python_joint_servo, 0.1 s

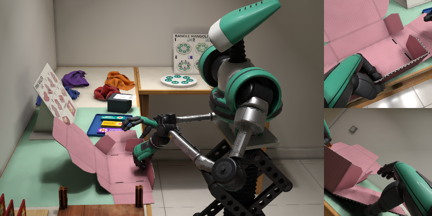R joints -28 16 7 120 121 -21 -104, 431 -205 867, 76 31 -57, 53 21 82, 89, tips 15 -6 125, 21 98 126, 4 99 126, -12 99 122, -28 99 105. L joints 32 36 -57 121 26 -68 70, 400 -13 831, -14 -40 -90, -99 9 12, 0, tips 15 -32 124, 21 -46 124, 4 -47 123, -12 -47 120, -28 -49 109. Torso joints 267. Base. Camera 627 1631 1688, -17 -92 -35, -99 17 3
right.servo_j([-0.490, 0.279, 0.124, 2.098, 2.109, -0.362, -1.808])
right.gripper.move(0.089)
right.move_thumb(0.015, -0.006, 0.125)
right.move_index(0.021, 0.098, 0.126)
right.move_middle(0.004, 0.099, 0.126)
right.move_ring(-0.012, 0.099, 0.122)
right.move_little(-0.028, 0.099, 0.105)
left.servo_j([0.565, 0.629, -0.994, 2.105, 0.446, -1.184, 1.228])
left.gripper.move(0.000)
left.move_thumb(0.015, -0.032, 0.124)
left.move_index(0.021, -0.046, 0.124)
left.move_middle(0.004, -0.047, 0.123)
left.move_ring(-0.012, -0.047, 0.120)
left.move_little(-0.028, -0.049, 0.109)
torso.move(0.267)
base.move(0.000, 0.000, 0.000)

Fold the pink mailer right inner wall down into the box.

right.servo_j([-0.487, 0.286, 0.123, 2.099, 2.107, -0.357, -1.800])
right.gripper.move(0.088)
right.move_thumb(0.014, -0.005, 0.124)
right.move_middle(0.003, 0.099, 0.126)
left.servo_j([0.527, 0.641, -1.012, 2.111, 0.364, -1.136, 1.244])
left.move_thumb(0.016, -0.047, 0.119)
left.move_index(0.020, -0.041, 0.122)
left.move_middle(0.005, -0.044, 0.121)
left.move_ring(-0.012, -0.045, 0.120)
left.move_little(-0.028, -0.050, 0.109)
